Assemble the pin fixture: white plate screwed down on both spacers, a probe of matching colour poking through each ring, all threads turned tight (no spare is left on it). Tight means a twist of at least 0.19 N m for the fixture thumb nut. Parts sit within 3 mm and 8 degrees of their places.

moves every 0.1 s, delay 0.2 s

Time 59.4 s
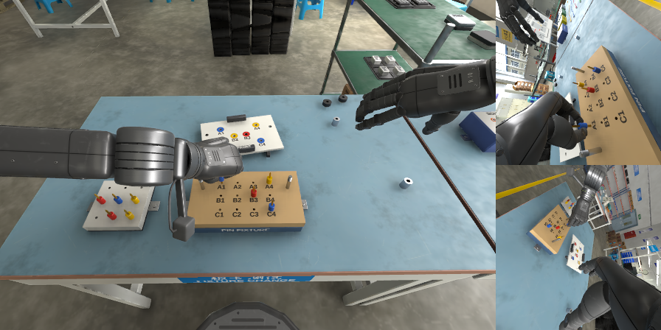C551 R567564326507591541402500518096t515488623i521606624m504606625r487607622l472604602e633545248 L485596321485591540406500466002t516466624i517444626m507455562r489457556l478458551e391544291 E500544

hold
L499503499501500499500t503482494i503518493m500500501
L499507499502500499500t504473488i505526487r500500501
L498510499t504471487i505529485
L499510499t504471487
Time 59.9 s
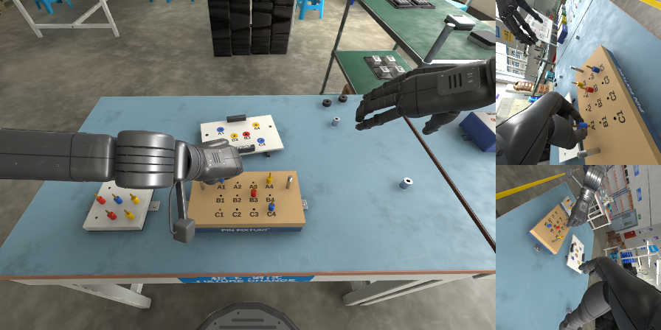C551 R567564326507591541402500518096t515488623i521606624m504606625r487607622l472604602e633545248 L485598321486590541406501466001t516465624i517444626m507455563r490457556l478458551e390545291 E500544

L499506499m500500499r500500499
hold
hold
L499502500t503478492i504523490
L499500500t501492498i501508498
L499499500t500501500i500499500
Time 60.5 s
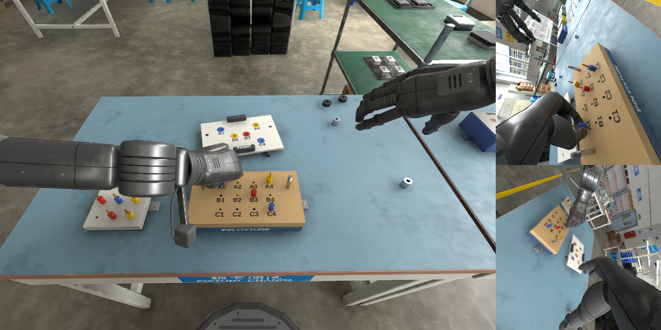C551 R567564326507591541402500518096t515488623i521606624m504606625r487607622l472604602e633545249 L485599322486590542406502466000t516465624i516444626m507455562r490457556l478458551e390547291 E500544

L499498499t500501500
L499493499t500502499i500499499e500492500
L499485499t500502500i500498500
L498471499t500505500i499494500m500500502r500501502l500501501
L496461498t499505500i499493499m500500504r500501504
